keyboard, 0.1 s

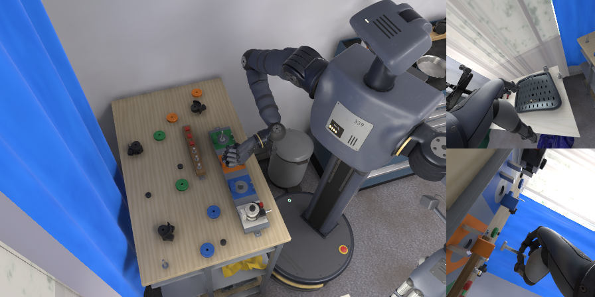R -7 1081 730, -94 25 23, -24 -2 -97, 0, tips 17 37 106, 19 54 108, 6 45 62, -10 42 56, -22 42 51. L 405 799 189, 0 100 0, 75 0 66, 96, tips 15 12 123, 21 -106 124, 4 -106 125, -13 -107 122, -28 -104 102. Base. Camera 1199, 0 82 57, 100 0 0

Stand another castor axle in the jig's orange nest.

R> d2 w3 i1 q3 j3
